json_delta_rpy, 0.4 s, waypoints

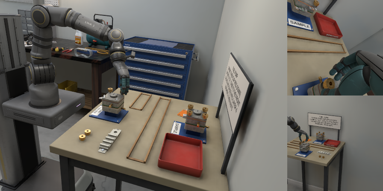R 492 -49 108, 0 0 -100, 60 -80 0, 28, tips 13 19 104, 18 60 106, 3 60 105. Base. Camera 760 -772 420, -22 89 -39, 96 28 9

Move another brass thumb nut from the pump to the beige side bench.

{"arm": {"position": {"x": -0.2, "y": -0.1, "z": -1.4}, "rotation": {"roll": 0.2, "pitch": 0.0, "yaw": -0.3}, "grip": 0.28, "thumb": {"thumb_x": 0.0, "thumb_y": 5.0, "thumb_z": 0.0}, "index": {"index_x": 0.0, "index_y": -7.0, "index_z": 0.0}, "middle": {"middle_x": 0.0, "middle_y": -5.0, "middle_z": 0.0}}}
